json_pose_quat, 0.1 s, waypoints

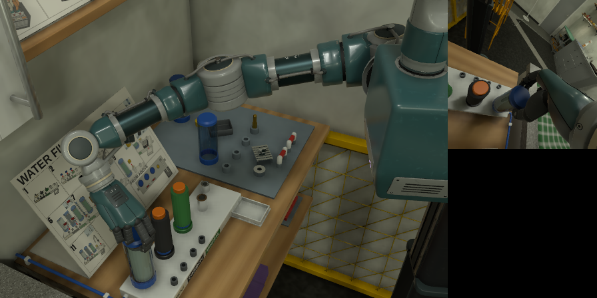R 560 85 188, 0 0 -100, -83 55 0, 54, tips 14 12 124, 24 81 126, 6 80 125, -10 40 66, -22 39 59. Base. Camera 283 708 962, 10 -76 -64, -99 -12 -2
{"arm": {"position": [0.560, 0.085, 0.188], "rotation": [0.001, -0.473, 0.881, 0.002], "gripper": 0.054, "thumb": [0.014, 0.012, 0.124], "index": [0.024, 0.081, 0.126], "middle": [0.006, 0.080, 0.125], "ring": [-0.010, 0.040, 0.066], "little": [-0.022, 0.039, 0.059]}, "base": [0.000, 0.000, 0.000]}

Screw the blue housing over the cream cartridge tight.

{"arm": {"position": [0.561, 0.084, 0.188], "rotation": [0.001, -0.308, 0.951, 0.001], "gripper": 0.036, "thumb": [0.016, 0.030, 0.122], "index": [0.023, 0.074, 0.125], "middle": [0.006, 0.072, 0.123], "ring": [-0.010, 0.040, 0.064], "little": [-0.021, 0.039, 0.058]}, "base": [0.000, 0.000, -0.001]}
